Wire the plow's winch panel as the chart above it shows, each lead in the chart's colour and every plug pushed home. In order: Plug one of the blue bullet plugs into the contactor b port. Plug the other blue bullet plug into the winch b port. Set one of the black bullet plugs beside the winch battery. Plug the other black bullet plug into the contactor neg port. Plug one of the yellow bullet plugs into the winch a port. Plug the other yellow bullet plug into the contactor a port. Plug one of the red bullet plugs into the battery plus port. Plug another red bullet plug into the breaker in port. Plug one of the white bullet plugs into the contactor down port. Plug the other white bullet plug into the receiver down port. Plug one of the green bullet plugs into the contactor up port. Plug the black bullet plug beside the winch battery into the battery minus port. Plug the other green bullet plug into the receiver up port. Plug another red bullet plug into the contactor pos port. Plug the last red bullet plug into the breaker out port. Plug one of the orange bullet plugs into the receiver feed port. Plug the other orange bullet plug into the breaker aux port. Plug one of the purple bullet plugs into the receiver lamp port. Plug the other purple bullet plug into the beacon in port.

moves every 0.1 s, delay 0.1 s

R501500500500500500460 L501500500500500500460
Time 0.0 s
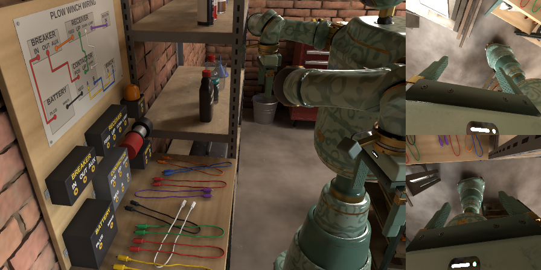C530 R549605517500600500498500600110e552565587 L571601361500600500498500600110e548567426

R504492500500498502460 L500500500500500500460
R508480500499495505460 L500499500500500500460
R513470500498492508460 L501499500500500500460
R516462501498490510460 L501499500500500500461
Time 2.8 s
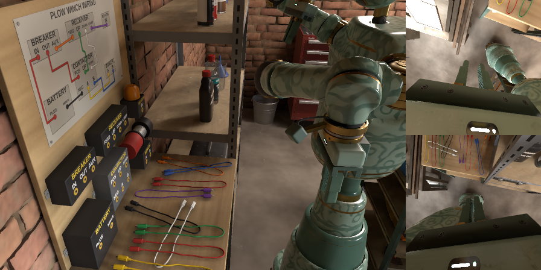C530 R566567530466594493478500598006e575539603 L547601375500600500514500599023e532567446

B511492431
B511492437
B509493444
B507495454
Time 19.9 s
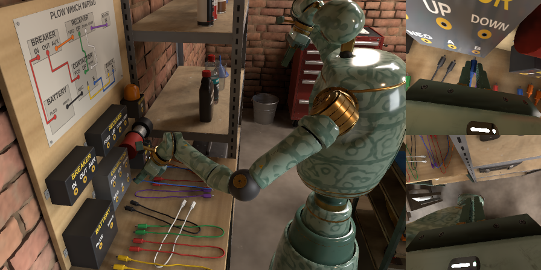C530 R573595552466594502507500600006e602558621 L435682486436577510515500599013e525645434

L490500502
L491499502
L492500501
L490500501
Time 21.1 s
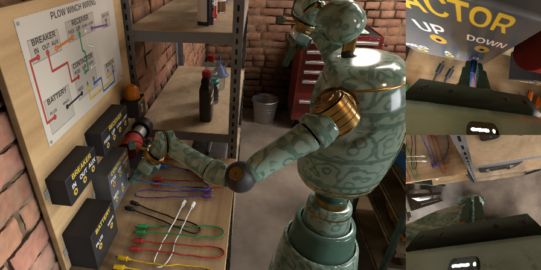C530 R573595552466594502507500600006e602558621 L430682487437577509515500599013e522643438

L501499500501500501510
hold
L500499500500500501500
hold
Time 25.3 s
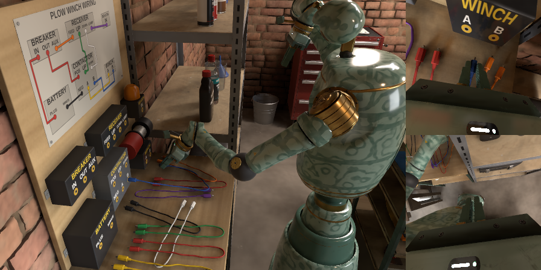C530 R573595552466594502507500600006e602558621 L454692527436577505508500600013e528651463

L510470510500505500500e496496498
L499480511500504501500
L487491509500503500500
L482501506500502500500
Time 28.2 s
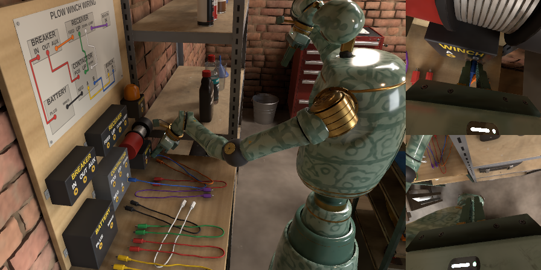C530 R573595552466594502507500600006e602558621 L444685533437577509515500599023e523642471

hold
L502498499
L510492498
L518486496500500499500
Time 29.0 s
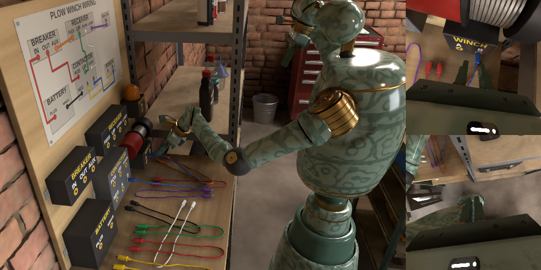C530 R573595552466594502507500600006e602558621 L452677524438578511517500599023e524647458

L492495449500505500500
L492495448500505500500
L492495449500505500500
L492496449500505500500e504489453
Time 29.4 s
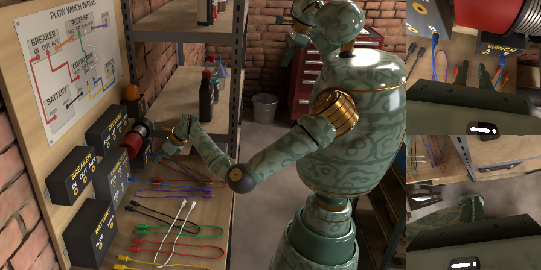C530 R573595552466594502507500600006e602558621 L449675504438577515524500597023e525647436

L491496450500505500500
L491497449500505500500
L489503452500505500500
L485509454500505501500
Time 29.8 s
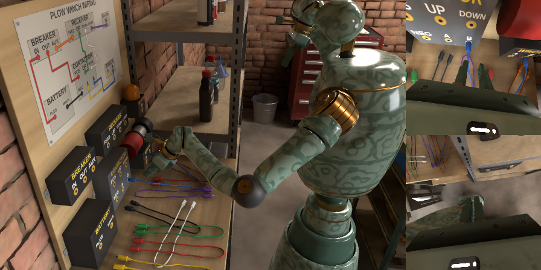C530 R573595552466594502507500600006e602558621 L444675479440577521532500595023e529641418

L481520461500505501500
L479528469500505500500
L481527477500504500500
L486521485500502501500
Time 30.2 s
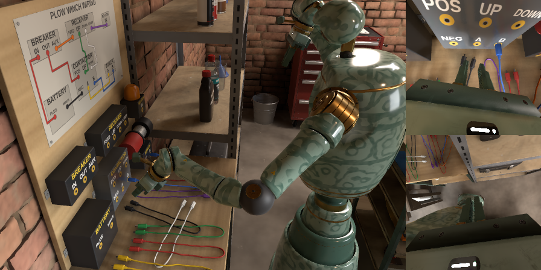C530 R573595552466594502507500600006e602558621 L435685465441577525539500592023e530640415

L494511493500501501500
L499503499
hold
hold
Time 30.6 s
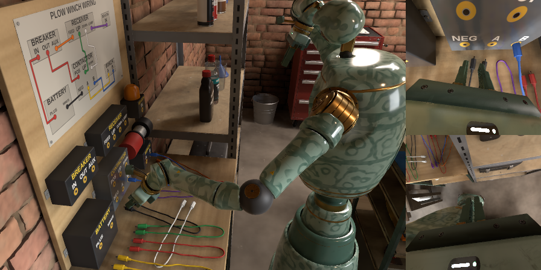C530 R573595552466594502507500600006e602558621 L433688463441576526540500592023e530640416

hold
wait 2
L500499501
hold
hold
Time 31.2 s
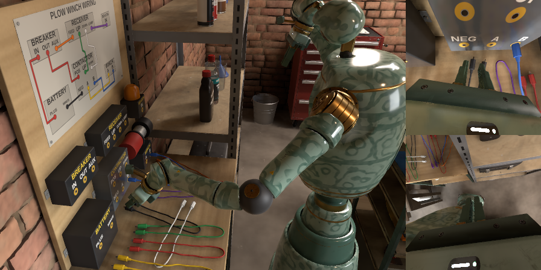C530 R573595552466594502507500600006e602558621 L433688464441576526540500592023e530641416

hold
L496506502500500500497
L492512504500500500497
L494513504
L497511501
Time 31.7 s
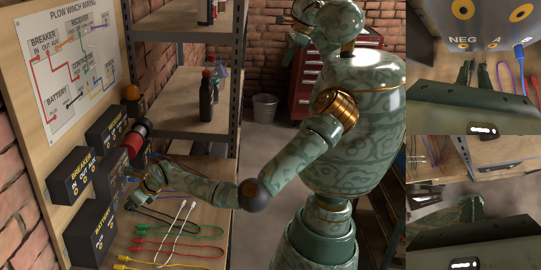C530 R573595552466594502507500600006e602558621 L431692465441576526540500592020e528642420

L500510500
L501509500
hold
L500501500
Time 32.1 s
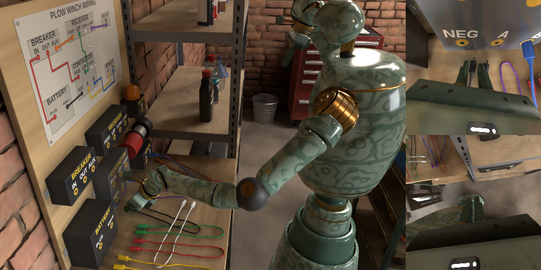C530 R573595552466594502507500600006e602558621 L431696465441576526540500592020e529643421

hold
L500500500500500500479
hold
hold
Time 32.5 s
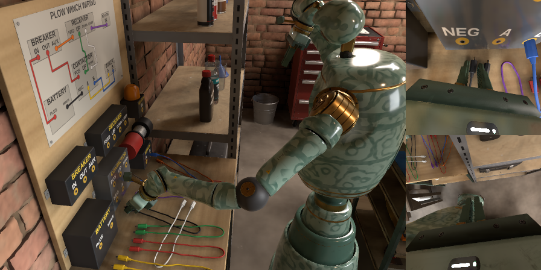C530 R573595552466594502507500600006e602558621 L430696465441576526540500592014e528643422

hold
L500493499
L500481498
L501476493500497500500
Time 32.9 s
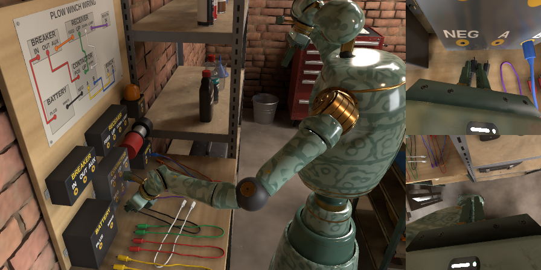C530 R573595552466594502507500600006e602558621 L430693464441576526540500592014e528642420

L502482484500491500500
L502491475500487500500
L501496470500484500500
L502503473500485500500
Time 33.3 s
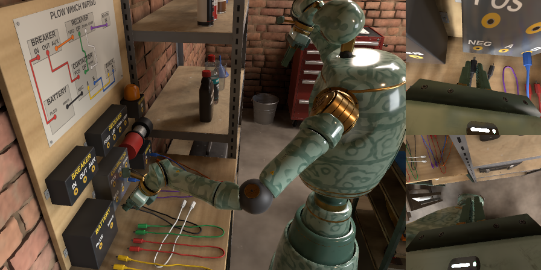C530 R573595552466594502507500600006e602558621 L431688455437576515523500597014e530640415

L502511479500489500500
L501516487500493500500
L501519494
L501516499
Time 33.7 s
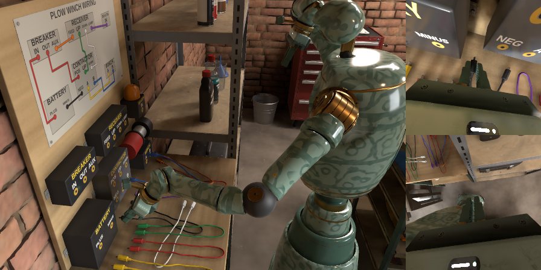C530 R573595552466594502507500600006e602558621 L431695448436577507511500599013e532643415

hold
hold
hold
hold
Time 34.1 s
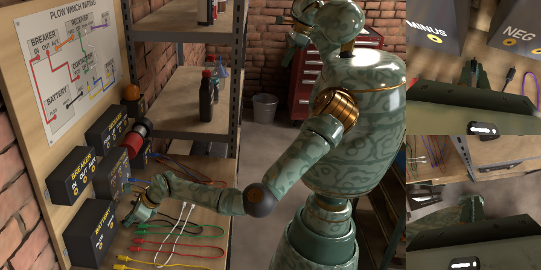C530 R573595552466594502507500600006e602558621 L431696448436576507511500599013e532643415

L500500500500500500510
hold
hold
hold
L501497499
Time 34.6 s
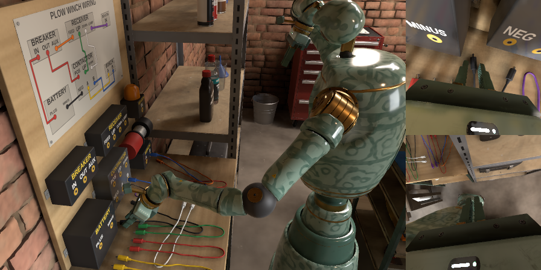C530 R573595552466594502507500600006e602558621 L431696448436576507511500599023e532643416

L502488499
L503479501
L506475506500502500500
L510475513500505500500
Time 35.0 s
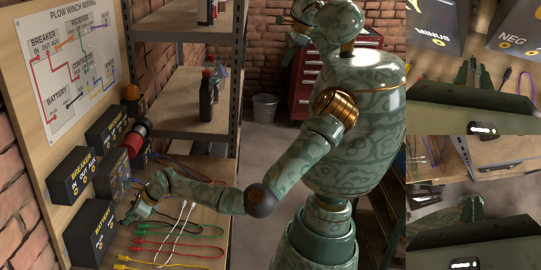C530 R573595552466594502507500600006e602558621 L433688449436576508512500599023e533641412

L515481525500510500500
L518489535500514500500
L513498537500516500500
L504506534500516500500
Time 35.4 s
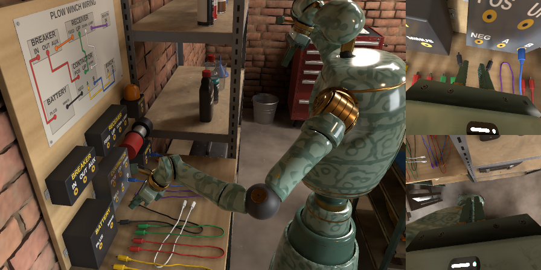C530 R573595552466594502507500600006e602558621 L439683461438576518528500596023e533640411

L495512524500513500500
L490514514500509500500
L493509507500505500500
hold
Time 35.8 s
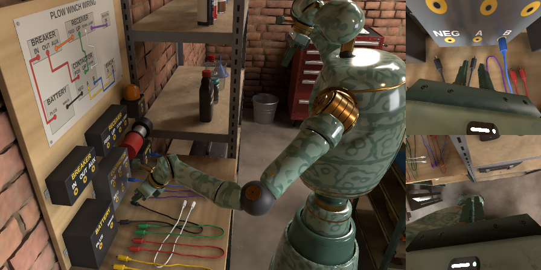C530 R573595552466594502507500600006e602558621 L436688470442576529545500589023e530642417

hold
hold
hold
hold
hold
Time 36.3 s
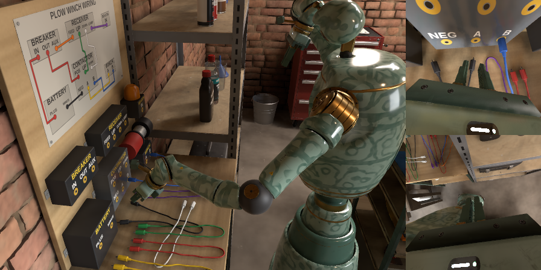C530 R573595552466594502507500600006e602558621 L436688470442576529545500589023e530642417

L501500499
hold
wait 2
L496505502
L492511504
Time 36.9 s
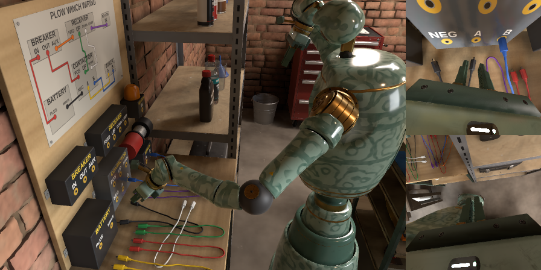C530 R573595552466594502507500600006e602558621 L436690470442576529545500589023e530642418

L493512504
L497511502
L500510500
L501509500
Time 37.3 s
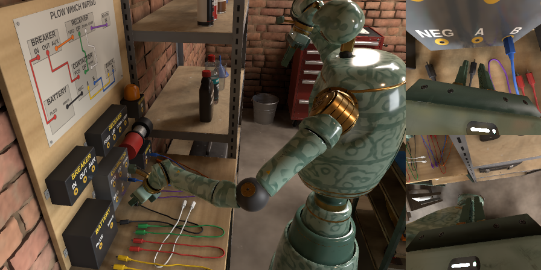C530 R573595552466594502507500600006e602558621 L434695472442576529545500589023e529644422

L501506499
hold
hold
L500499500500500499476
hold
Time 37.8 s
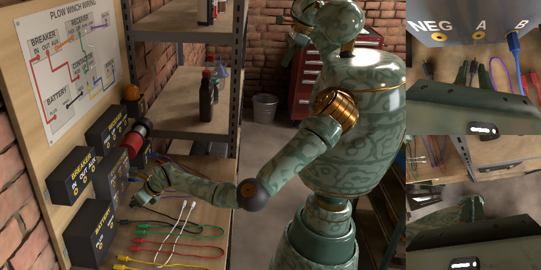C530 R573595552466594502507500600006e602558621 L434696471443577529545500589015e529644422

hold
hold
L502498499
L507490497
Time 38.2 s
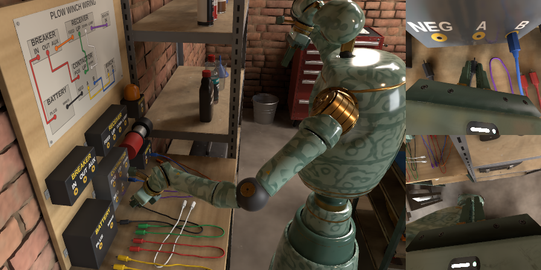C530 R573595552466594502507500600006e602558621 L434695471443577529545500589013e529644422

L512482494
L513477488500494500500
L511475482500487500500
L507474478500484500500
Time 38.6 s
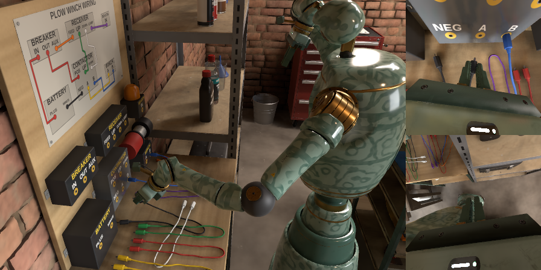C530 R573595552466594502507500600006e602558621 L439687466440577523536500593013e532642414

L504477478500484500500
L495484482500486500500
L486494489500490500500
L481502496
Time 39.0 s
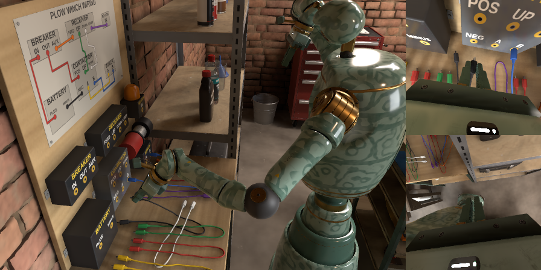C530 R573595552466594502507500600006e602558621 L437680459437577511516500599013e532640413

L481506501
L488504501
hold
hold
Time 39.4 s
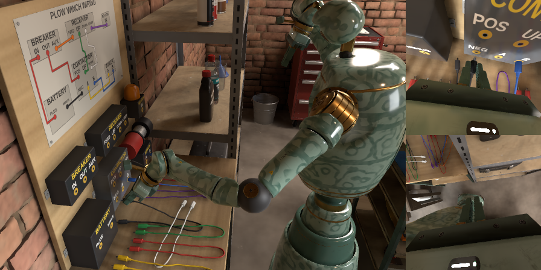C530 R573595552466594502507500600006e602558621 L431682459437577510515500599013e529641417

hold
hold
L495500502
L490500503
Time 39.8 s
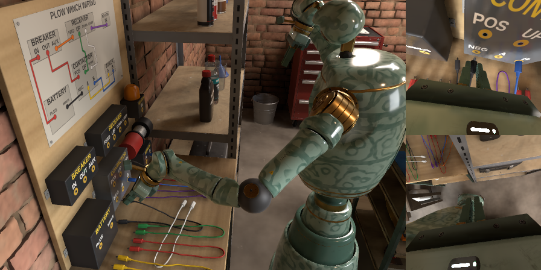C530 R573595552466594502507500600006e602558621 L431682459437577510515500599013e529641418

L490499502
L491499501
L492499501
L491499501
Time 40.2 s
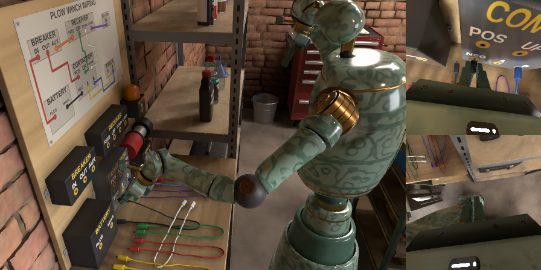C530 R573595552465594502507500600006e602558621 L427682460437577510515500599013e526640422

L488499501
L487499501
L489499501
hold
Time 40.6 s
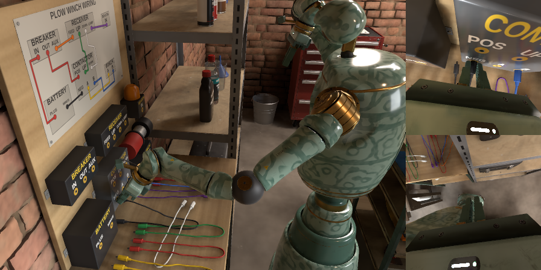C530 R574595552465594502507500600006e602558621 L426682460438578510516500599013e525639424

hold
hold
L496500500
L500500500
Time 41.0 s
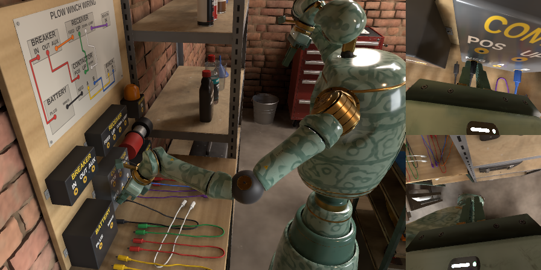C530 R573595552465594502507500600006e602558621 L426682460438578510515500599013e525640424

L501500500
L501500500501500501510
hold
hold
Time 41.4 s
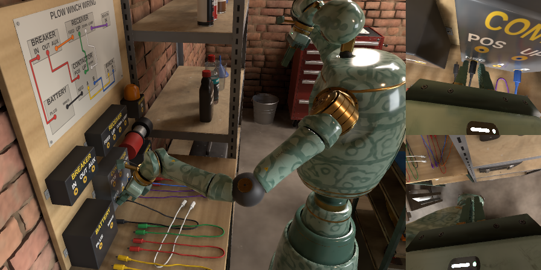C530 R573595552466594502507500600006e602558621 L426682460437577510515499599023e526640422

L500499500
L502498500
L510492498e503496489
L518485495499500499500
L522483489499501498500
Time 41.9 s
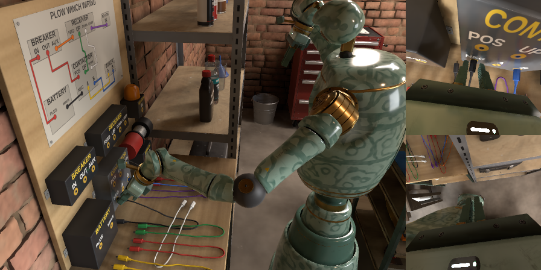C530 R573595552466594502507500600006e602558621 L428680459437577510515500599023e528639418

L521484481
L515489467500502499500
L509494454500503500500
L506496449500503500500
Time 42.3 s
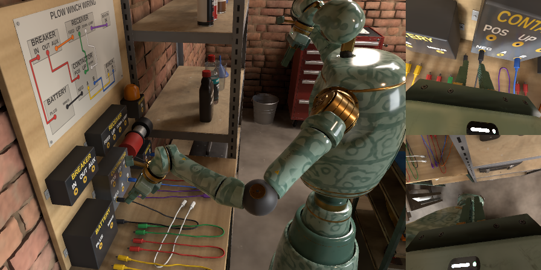C530 R573595552466594502507500600006e602558621 L436674448438578511517500598023e534633404

L505497448500503500500
L504500449500504500500
L504506451500504501500
L503519457501503501500
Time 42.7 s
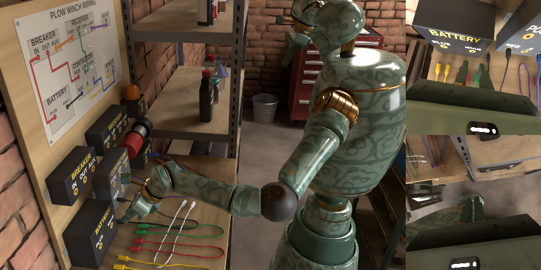C530 R573595552466594502507500600006e602558621 L438674426438577514523500597023e541625393

L503530466501503500500
L502531477500502500500
L502526486499502501500
L501514494
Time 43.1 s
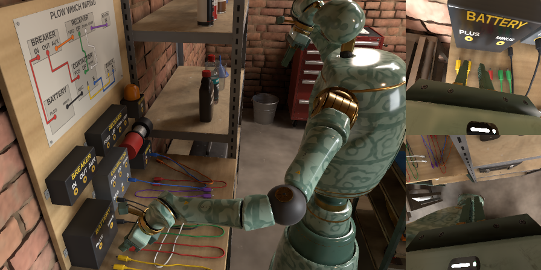C530 R573595552466594502507500600006e602558621 L439686412438577518526499596023e543628393

hold
hold
hold
hold
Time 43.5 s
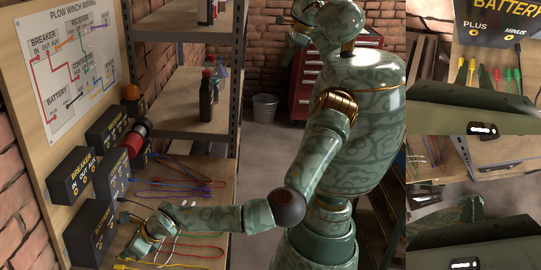C530 R573595552466594502507500600006e602558621 L439688411438576517527500596023e543629393

hold
hold
L501499501
hold
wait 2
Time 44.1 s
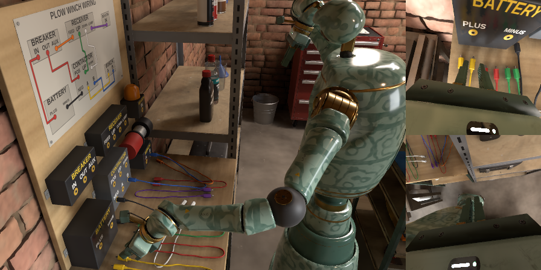C530 R573595552466594502507500600006e602558621 L439688411438576517527500596023e543629393

L495505502500497500500
L491511503500495500500
L493513502500496500500
L497511501
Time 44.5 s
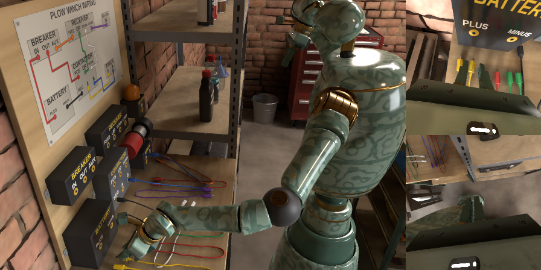C530 R573595552466594502507500600006e602558621 L436693412437576514522500598023e541632397

L500510500
L501510499
L500506500
hold
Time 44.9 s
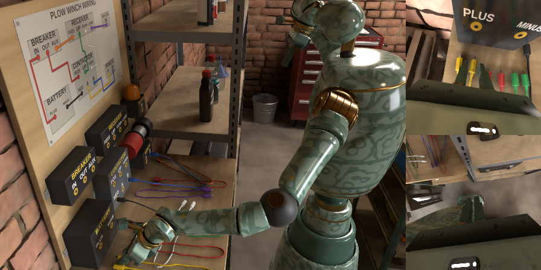C530 R573595552466594502507500600006e602558621 L436696412437576514522500598023e540635399

hold
L501499500500500500477
hold
hold
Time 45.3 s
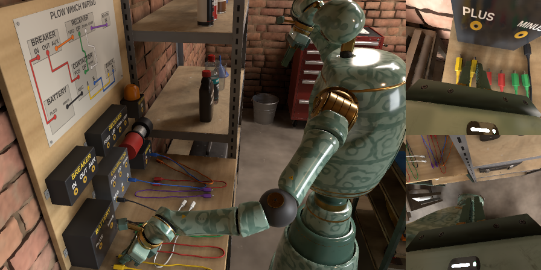C530 R573595552466594502507500600006e602558621 L436696412437576514522500598013e540635399

L500500500
L500498500
L503487501
L506474504
L510464514500500499500
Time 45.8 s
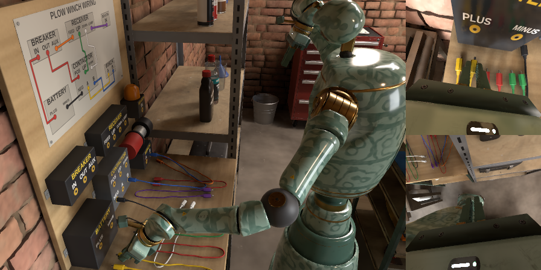C530 R573595552466594502507500600006e602558621 L438689414437576514522500598013e542631396

L512458523500499499500
L512455528
L512456531
L512461536501499500500
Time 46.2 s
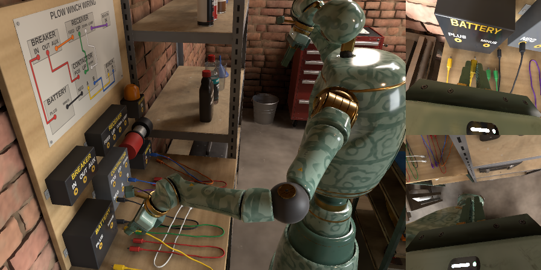C530 R573595552466594502507500600006e602558621 L442672425437577513521500598013e543621390

L512468541
L511478546
L510487552500500500500
L508494554500499500500
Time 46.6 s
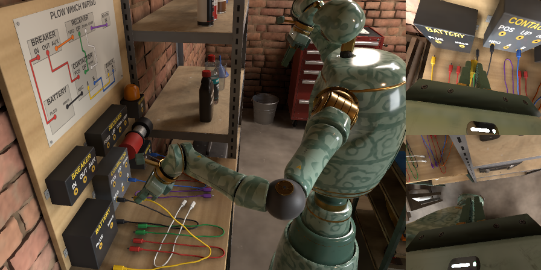C530 R573595552466594502507500600006e602558621 L448662445437577513520500598013e539624394

L508498553500499500500
L508499554
L508499555500499500500
L508500554
